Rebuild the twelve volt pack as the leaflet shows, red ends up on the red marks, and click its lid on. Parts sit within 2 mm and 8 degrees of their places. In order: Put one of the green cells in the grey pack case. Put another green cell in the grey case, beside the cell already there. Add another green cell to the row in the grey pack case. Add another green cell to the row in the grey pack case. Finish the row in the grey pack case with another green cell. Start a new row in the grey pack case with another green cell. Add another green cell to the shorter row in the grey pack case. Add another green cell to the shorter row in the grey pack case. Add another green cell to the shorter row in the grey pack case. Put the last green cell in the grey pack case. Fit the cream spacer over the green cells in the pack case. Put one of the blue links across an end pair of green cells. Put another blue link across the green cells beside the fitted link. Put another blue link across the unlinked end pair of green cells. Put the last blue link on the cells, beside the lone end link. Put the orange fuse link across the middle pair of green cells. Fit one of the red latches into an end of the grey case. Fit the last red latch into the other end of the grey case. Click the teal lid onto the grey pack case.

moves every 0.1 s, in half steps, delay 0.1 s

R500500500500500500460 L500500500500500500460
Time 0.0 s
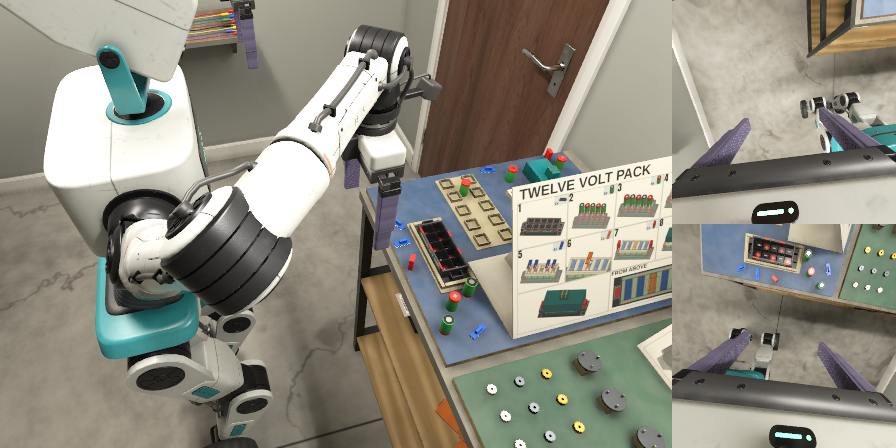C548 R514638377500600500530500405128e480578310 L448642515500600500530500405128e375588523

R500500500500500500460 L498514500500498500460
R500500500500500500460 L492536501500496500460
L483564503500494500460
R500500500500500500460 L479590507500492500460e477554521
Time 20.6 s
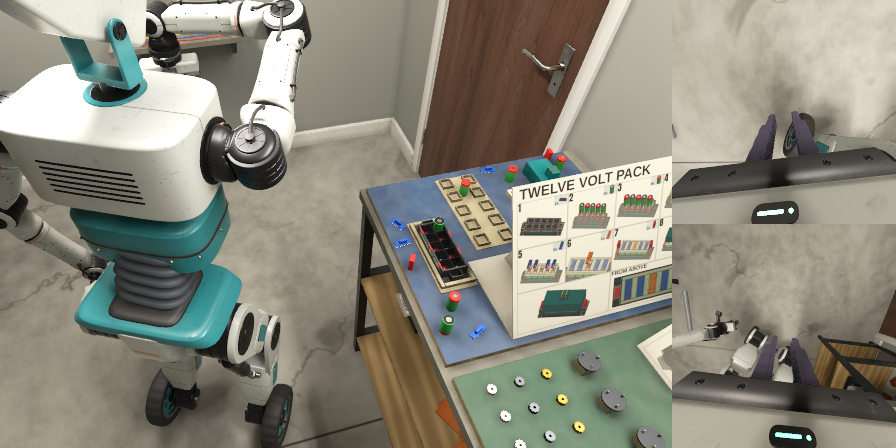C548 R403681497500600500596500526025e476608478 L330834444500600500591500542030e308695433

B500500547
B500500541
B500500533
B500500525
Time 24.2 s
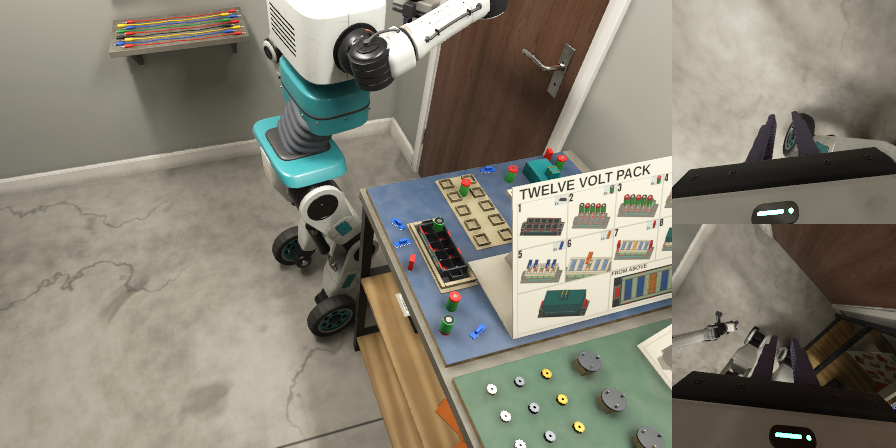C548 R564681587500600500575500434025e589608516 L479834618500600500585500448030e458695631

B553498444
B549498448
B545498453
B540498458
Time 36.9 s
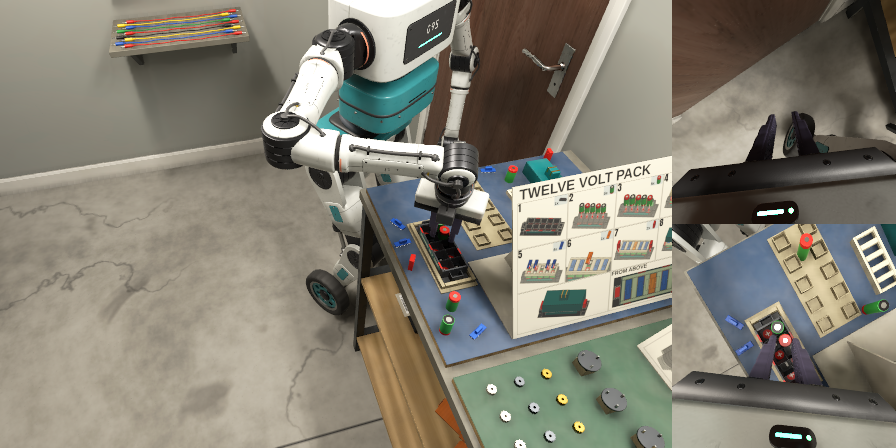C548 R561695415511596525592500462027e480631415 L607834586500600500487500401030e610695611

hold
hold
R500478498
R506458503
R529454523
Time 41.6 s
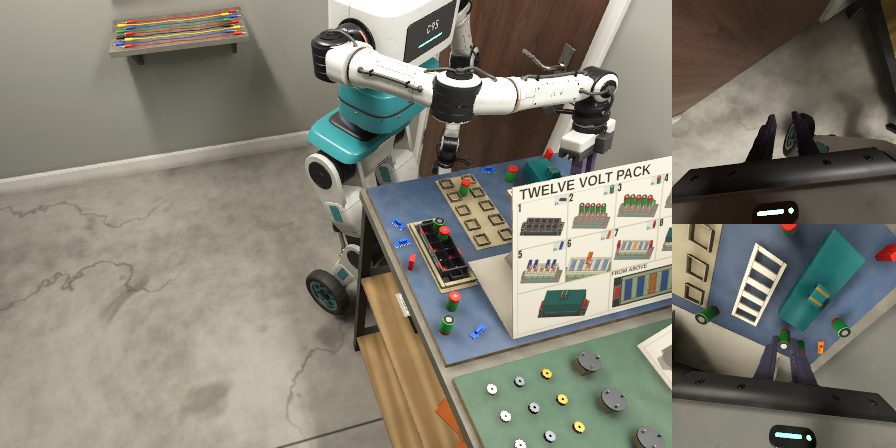C548 R643689439518596478579499561021e558622438 L607834586500600500487500401030e610695611

R428460470500506500500
R401478460502508502500
R390494454502510502500
R388502454502512502500e404490442
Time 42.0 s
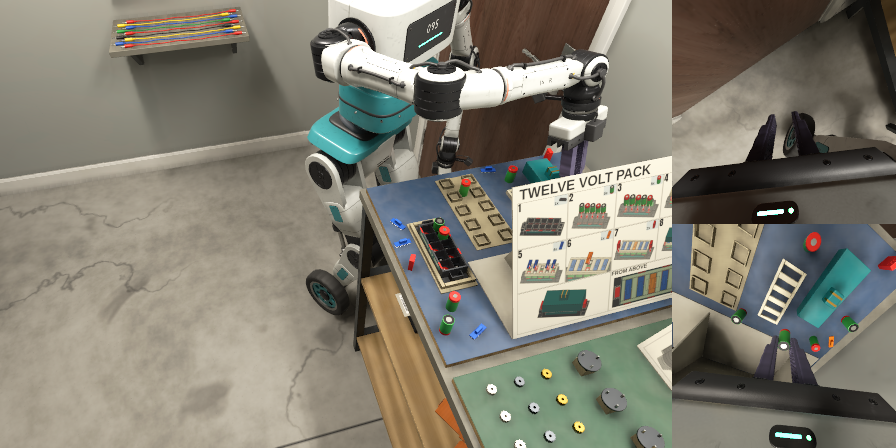C548 R629680434517596477581499559021e545616428 L607834586500600500487500401030e609695611

R386502454500514502500e399494450
R385500456500514502500e399500458
R385500456500514502500e394504465
R384502453502512502500e393504475
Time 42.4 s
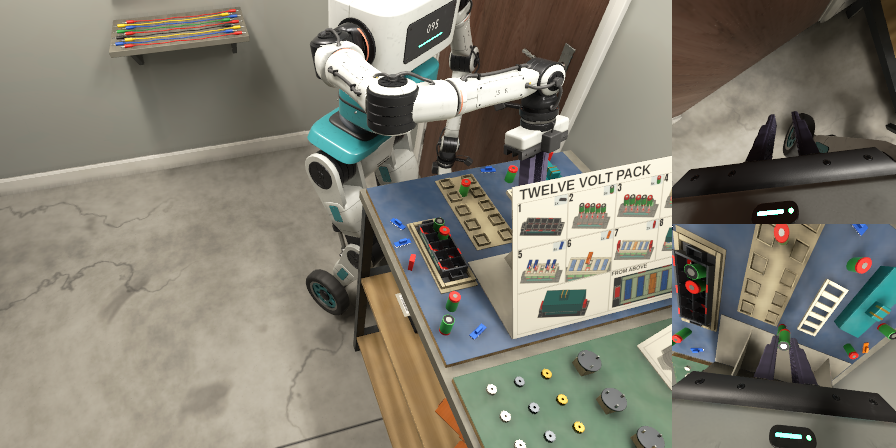C548 R605680425516596476586499551021e523615417 L607834586500600500487500401030e609695611

R384502453501512504500
R385502456501512504500
R389502456500510502500
R405514463500508502500
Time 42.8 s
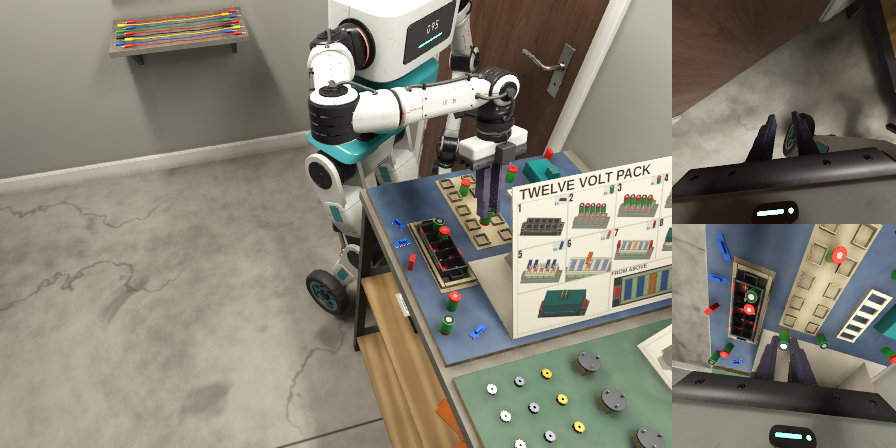C548 R580680415512596475590499543021e499617413 L607834586500600500487500401030e610695611

R426526470500506502500
R458536483500504502500
R487534494
R498522500
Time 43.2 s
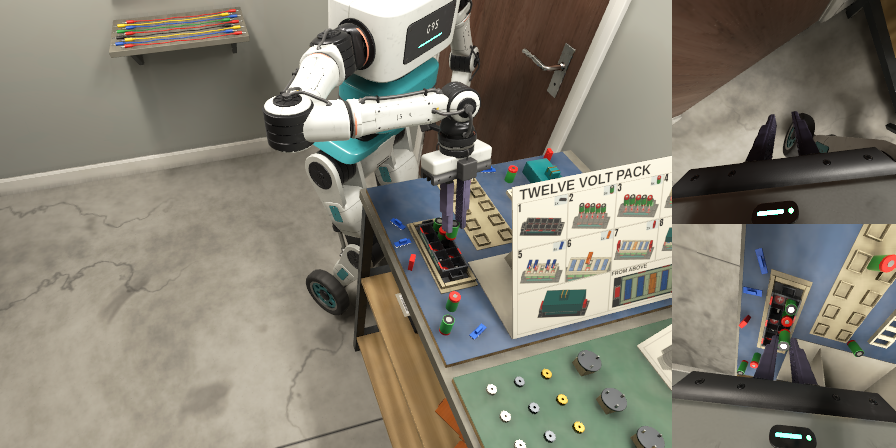C548 R564685410511596474592500539021e482622415 L607834586500600500487500401030e610695611

R500508500
hold
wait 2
R502502500
R502506500
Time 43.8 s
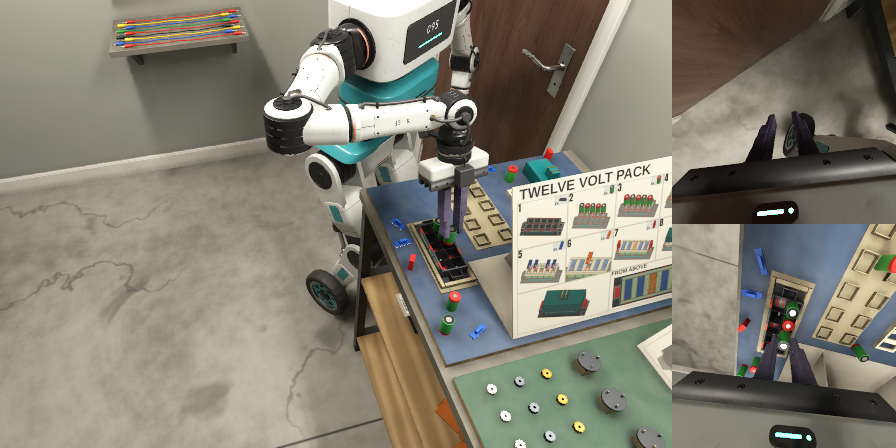C548 R563687409511596474592500539021e482623415 L607834586500600500487500401030e610695611

R500510500
R500510500
R500510500
R500510500
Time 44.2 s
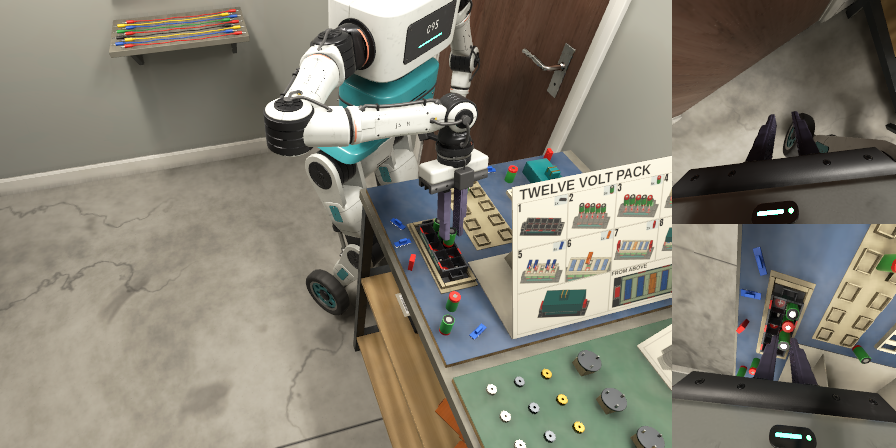C548 R564689409511596474592500539021e482623414 L607834586500600500487500401030e610695611

R500510500
R500510500
R500510500
R500510500
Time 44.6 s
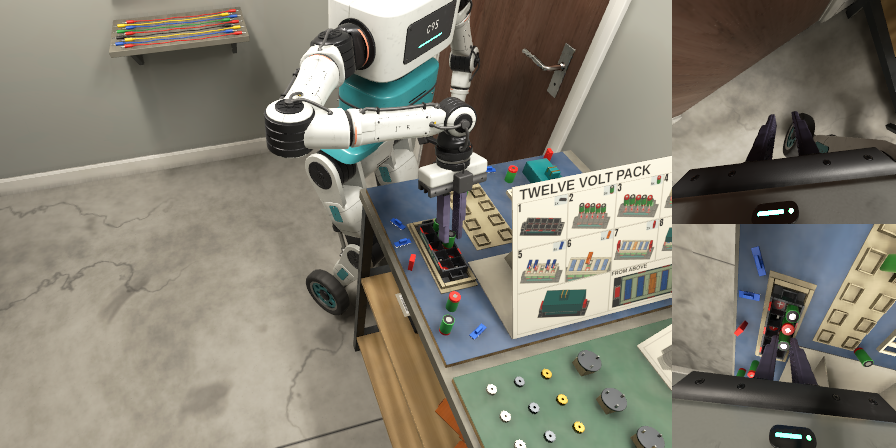C548 R564692409511596474592500539021e482624414 L607834586500600500487500401030e610695611

R500510502e500496500
R500510502
R500510500
R500508500
